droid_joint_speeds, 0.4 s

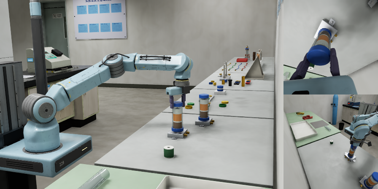R joints 116 -67 105 63 30 107 14, 579 385 150, -1 1 -100, 69 72 0, 51. Torso joints 528. Camera 967 -1144 498, -36 92 -18, 93 36 -3

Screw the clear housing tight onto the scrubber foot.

[-0.01, -0.22, -0.46, 0.09, 0.20, 0.36, 1.65, 0.38, 0.001]
